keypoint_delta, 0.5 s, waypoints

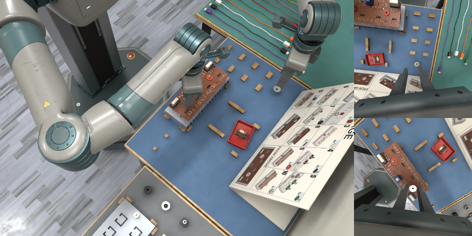R 37 822 425, 0 100 -1, 11 -1 -99, 30. L 327 802 481, 0 100 1, 42 0 91, 35. Base. Camera 920, 0 92 40, 100 0 0

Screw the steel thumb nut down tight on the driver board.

R500501500494501467506501534 L500500500 B500500500
